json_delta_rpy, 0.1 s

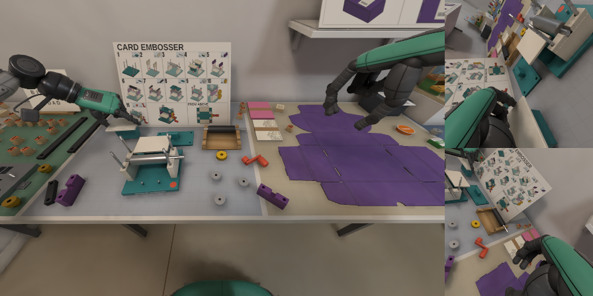R 430 -228 232, 0 0 -100, 87 49 0, 36, tips 15 21 124, 24 72 125, 6 72 125, -10 41 66, -21 39 60. L 619 348 70, 33 3 -94, -9 100 0, 62, tips 16 6 124, 15 -99 125, 6 -44 66, -10 -40 58, -21 -40 53. Base. Head 0 32. Camera 199 0 386, 69 0 -72, 0 -100 0

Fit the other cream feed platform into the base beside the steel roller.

{"left": {"position": {"x": -0.6, "y": -2.8, "z": 18.8}, "rotation": {"roll": 0.0, "pitch": 0.0, "yaw": -0.5}, "grip": 0.50}}
